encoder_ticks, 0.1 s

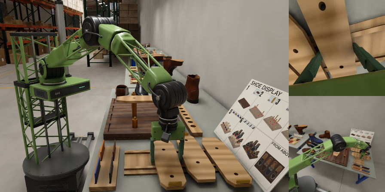R joints 15 65 56 0 59 38, 1088 -277 24, 0 0 -100, -80 -60 0, 90. Torso joints 595. Base. Camera 1383 -893 467, -51 81 -29, 84 54 1
2220,2790,2681,2048,2721,2482,90,595,0,0,2048

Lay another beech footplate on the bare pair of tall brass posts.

2220,2788,2681,2047,2724,2483,78,595,0,0,2048
